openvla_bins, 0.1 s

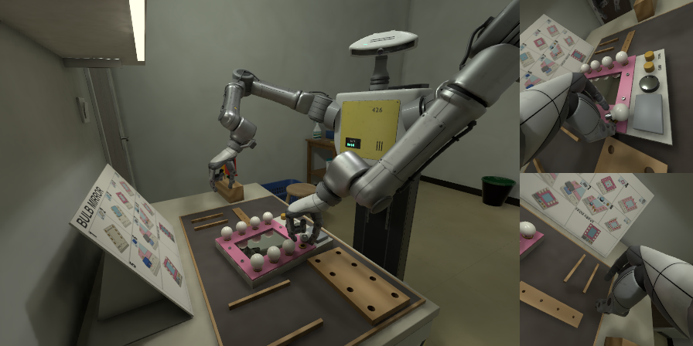R -141 53 891, 4 96 29, -90 16 -40, 25, tips 14 22 134, 16 79 135, 7 47 80, -11 43 71. L 117 180 642, 5 95 29, 94 6 -33, 16, tips 15 -28 133, 17 -73 135, 7 -48 71, -11 -45 64. Base. Camera 426, -5 -95 -29

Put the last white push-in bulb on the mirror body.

128 128 128 128 128 128 62 128 128 128 128 128 128 128 128 128 128 128 128 128 128 128 128 128 128 49 128 128 128 129 127 128 128 128 133 128 129 131 128 128 128
